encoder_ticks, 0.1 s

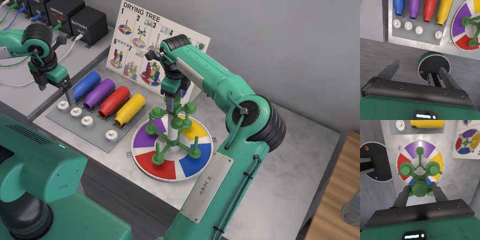R joints 117 4 -116 76 -57 76 142, 621 47 264, -1 -1 -100, 99 17 -1, 60. L joints 128 75 -112 127 -74 95 53, 423 357 284, 1 -1 -100, 2 -100 1, 110. Torso joints 585. Base. Camera -48 -359 1141, 54 31 -78, 54 -84 4
3375,2097,725,2918,1395,2913,3664,60,3500,2902,768,3497,1201,3123,2646,110,585,0,0,2048

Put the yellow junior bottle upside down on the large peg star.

3386,2098,733,2911,1403,2929,3658,60,3481,2882,763,3478,1194,3107,2642,70,585,0,0,2048
